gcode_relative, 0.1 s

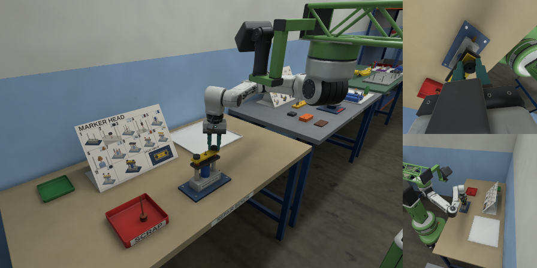R 617 237 978, 0 0 -100, -60 -80 0, 27. Base. Camera -83 773 1484, 74 -50 -45, -56 -83 0

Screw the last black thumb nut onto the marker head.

G91 G1 X0.0 Y0.0 Z0.0 A0.0 B0.0 C0.0 S42.0
